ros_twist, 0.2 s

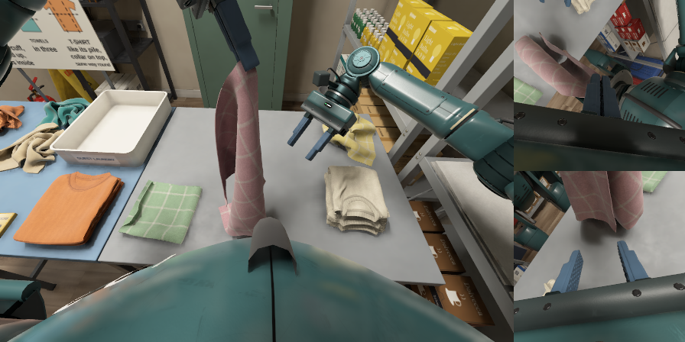R 462 -83 1000, -47 54 -70, 76 65 0, 50. L 386 31 1230, -33 -44 -83, -75 -41 52, 2. Base. Head 3 51. Camera 105 4 1350, 63 3 -78, 5 -100 0

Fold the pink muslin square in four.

right_twist: {linear: {x: 0.000, y: 0.000, z: 0.000}, angular: {x: 0.00, y: 0.00, z: 0.00}}
right_gripper: {position: 0.050}
left_twist: {linear: {x: 0.000, y: 0.000, z: 0.000}, angular: {x: 0.00, y: 0.00, z: 0.00}}
left_gripper: {position: 0.000}
cmd_vel: {linear: {x: 0.000, y: 0.000}, angular: {z: 0.00}}
head: {pan: 0.00, tilt: 0.00}
